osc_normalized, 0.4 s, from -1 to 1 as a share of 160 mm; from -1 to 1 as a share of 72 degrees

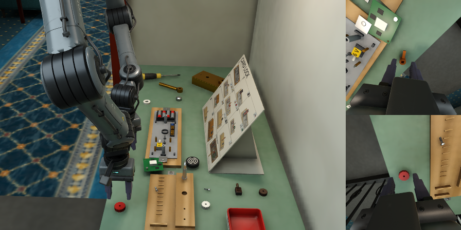R 152 -299 55, 0 0 -100, 100 0 0, 48. L 147 -78 59, 0 0 -100, -88 -47 0, 36. Base. Camera 312 -1083 849, -1 84 -54, 100 2 2

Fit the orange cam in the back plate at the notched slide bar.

[-0.002, -0.003, 0.000, 0.000, 0.000, 0.000, -0.02, -0.011, 0.015, -0.044, 0.000, 0.000, 0.000, 0.24, 0.000, 0.000, 0.000]
